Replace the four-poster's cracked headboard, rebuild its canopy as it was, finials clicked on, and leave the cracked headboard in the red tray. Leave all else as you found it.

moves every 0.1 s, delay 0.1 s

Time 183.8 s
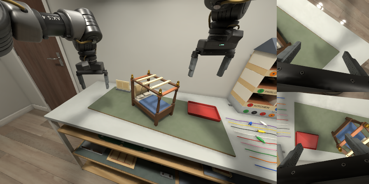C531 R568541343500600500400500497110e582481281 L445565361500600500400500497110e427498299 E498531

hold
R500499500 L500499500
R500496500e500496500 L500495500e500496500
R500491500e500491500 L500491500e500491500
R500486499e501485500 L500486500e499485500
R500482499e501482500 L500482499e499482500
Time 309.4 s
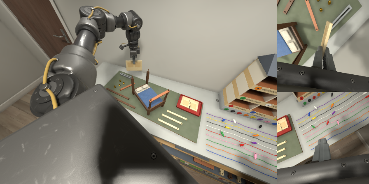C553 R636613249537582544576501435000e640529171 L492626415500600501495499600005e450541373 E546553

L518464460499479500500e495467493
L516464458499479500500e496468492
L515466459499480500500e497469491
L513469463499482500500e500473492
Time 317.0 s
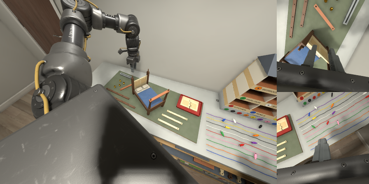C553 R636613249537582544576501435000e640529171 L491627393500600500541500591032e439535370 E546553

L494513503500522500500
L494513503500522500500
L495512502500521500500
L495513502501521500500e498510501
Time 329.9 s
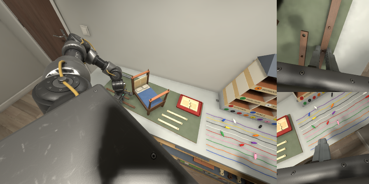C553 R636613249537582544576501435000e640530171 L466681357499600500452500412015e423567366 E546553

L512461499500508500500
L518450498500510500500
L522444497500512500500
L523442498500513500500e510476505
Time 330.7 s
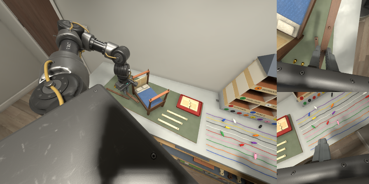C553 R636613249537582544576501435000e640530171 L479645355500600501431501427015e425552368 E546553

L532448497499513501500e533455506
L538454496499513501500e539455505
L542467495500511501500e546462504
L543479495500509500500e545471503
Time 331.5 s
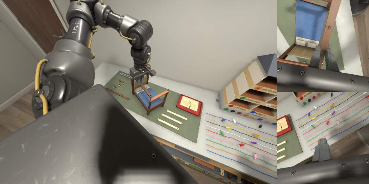C553 R636613249537582544576501435000e640530171 L503620353499600501415500447015e449529371 E546553

L499506500
hold
hold
hold
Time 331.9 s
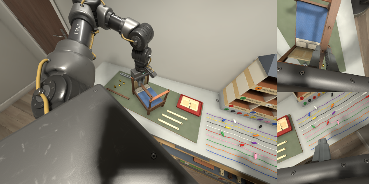C553 R636613249537582544576501435000e640530171 L504622353500600501415501448015e451530371 E546553

hold
L499504500499500501500
L500509500
L500512500
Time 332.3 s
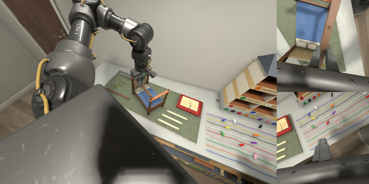C553 R636613249537582544576501435000e640530171 L504622353500600501415500448015e451531371 E546553

L501512500
L500513500
L500513499
L500509500
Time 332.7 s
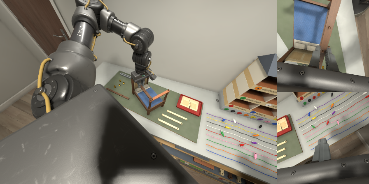C553 R636613249537582544576501435000e640530171 L504627353499600500415499448015e452534372 E546553

hold
hold
L500501500500500500517
hold
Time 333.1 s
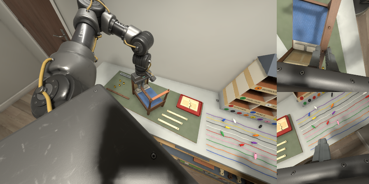C553 R636613249537582544576501435000e640530171 L504630353499600500415500448015e453535373 E546553

hold
hold
hold
hold
L500495500
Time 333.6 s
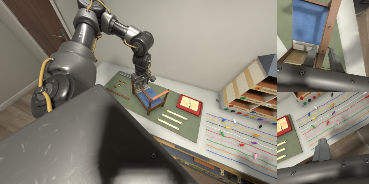C553 R636613249537582544576501435000e640530171 L504630353499600500415499448032e453535372 E546553

L500490500
L500483500
L497480500500499500500
L486480506500496500500
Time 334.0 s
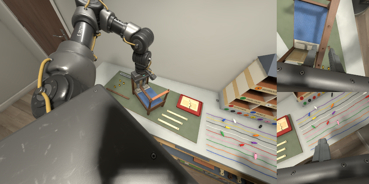C553 R636613249537582544576501435000e640530171 L504625353499600500415500448032e452533372 E546553

L471485513500492500500e463495494
L458497520500490500500
L452512523500489500500
L454528523500488500500
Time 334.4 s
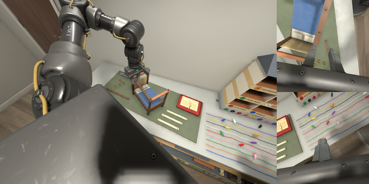C553 R636613249537582544576501435000e640530171 L492622359500600500420500440032e439532370 E546553

L459539521500487500500
L463546518500487501500
L466548517500488500500
L466548517500488500500
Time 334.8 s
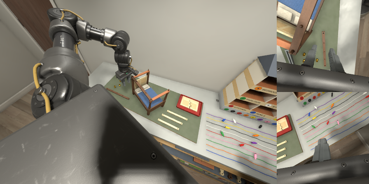C553 R636613249537582544576501435000e640530171 L477637366499600499432499427032e423543366 E546553

Re500500500 L464549517500488500500e475527489
L465548517501488500500e480525489
L465549517501488500500e483523490
L467548516501489500500
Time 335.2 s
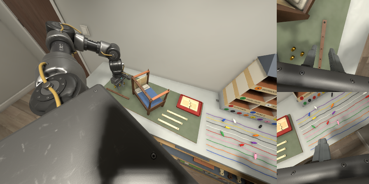C553 R636613249537582544576501435000e641530171 L463656373499600499444499417032e414553363 E546553

L471545514500492499500
L478537510500495499500
L488526506
L496513503501500500500
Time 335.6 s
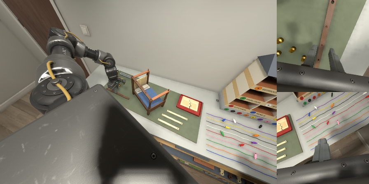C553 R636613249537582544576501435000e640530171 L453672377500600499453499412032e412559361 E546553

hold
L500500500
hold
hold
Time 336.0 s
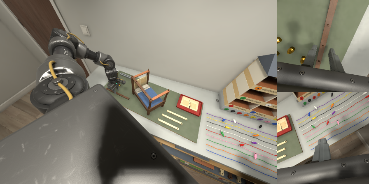C553 R636613249537582544576501435000e640530171 L452674378500600500453499412032e413560362 E546553

L500508500
L501516500
L501520499500499500500
L501517499
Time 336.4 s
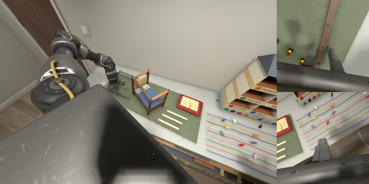C553 R636613249537582544576501435000e640530171 L452678378500600500453499412032e414561362 E546553

L500510500
hold
hold
L500500500500500500468
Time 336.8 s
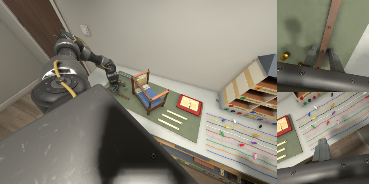C553 R636613249537582544576501435000e640530171 L452682378500600500453500412032e417564363 E546553

L500500500
hold
hold
hold
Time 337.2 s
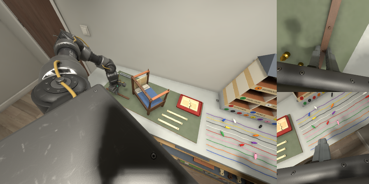C553 R636613249537582544576501435000e640530171 L452682378500600500453500412015e417564363 E546553

hold
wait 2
L500497500
L500493500
L502485499500502500500
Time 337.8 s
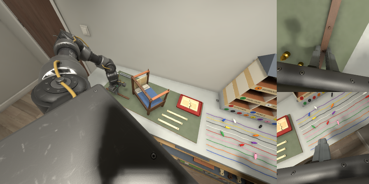C553 R636613249537582544576501435000e640530171 L452681378500600500453500412015e416563363 E546553

L506475497500504500500
L512462493500505500500
L518452490500506500500
L522446489500508500500
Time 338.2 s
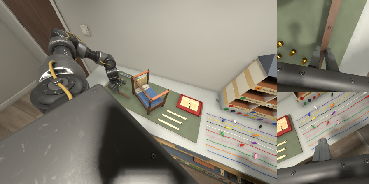C553 R636613249537582544576501435000e640530171 L456670376500600500449500414015e413560362 E546553

L522445489500508500500
L523444489500508500500
L523444488500508500500
L524444488499508501500
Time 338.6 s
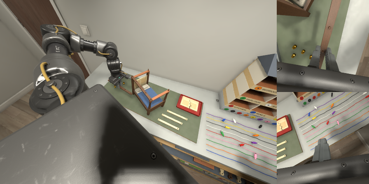C553 R636613249537582544576501435000e640530171 L464649372501600501440501420015e410555360 E546553

L526446488499508501500
Re500499500 L533449490499508501500e526474513
L540455492500508500500e536465515
L548464496500508500500e548457516
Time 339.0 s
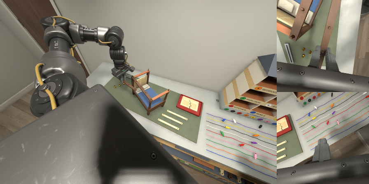C553 R636613249537582544576501435000e641530171 L475628368500600500432500427015e415548363 E546553

L553475498499508501500e556459515
L558485502499508501500
L560494504500508500500
L561498505500508499500
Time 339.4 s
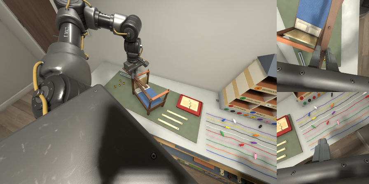C553 R636613249537582544576501435000e640529171 L493620368499600500425499433015e436533369 E546553

L561500505500508499500
L561500505500508499500
L559500505500508499500
L550500504501506499500e549495495
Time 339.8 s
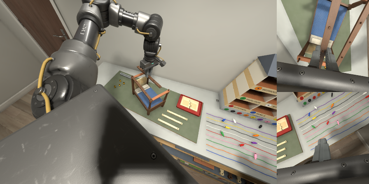C553 R636613249537582544576501435000e640529171 L519620370499600499418499443015e459531372 E546553

L539500503501505500500
L523502502
L512504501
L505507501500500499500
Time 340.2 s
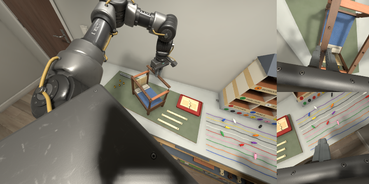C553 R636613249537582544576501435000e640529171 L533620371499600500415499448015e475529370 E546553

L502507501
L500506500
hold
hold
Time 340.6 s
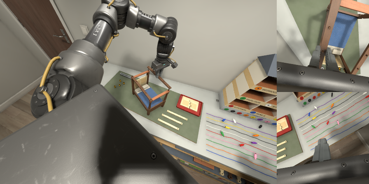C553 R636613249537582544576501435000e640529171 L534623371500600500415500448015e477531370 E546553

L499499500
hold
hold
L500505500
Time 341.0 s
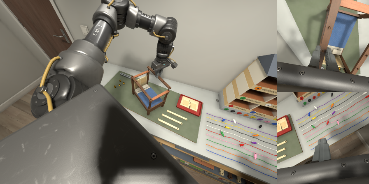C553 R636613249537582544576501435000e640530171 L534622371500600500415500448015e477531370 E546553

L500509500499500500500
L500512500
L500512500
L499513500
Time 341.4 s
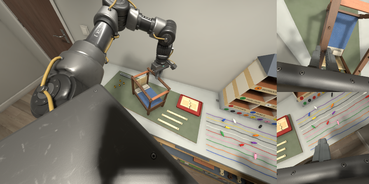C553 R636613249537582544576501435000e640530171 L534626371500600499415500448015e477533370 E546553

L499513500
L500508500
hold
hold
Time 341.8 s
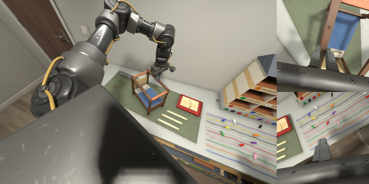C553 R636613249537582544576501435000e640530171 L534630371500600500415500448015e478536371 E546553

hold
L500500500500500500517
hold
hold
hold
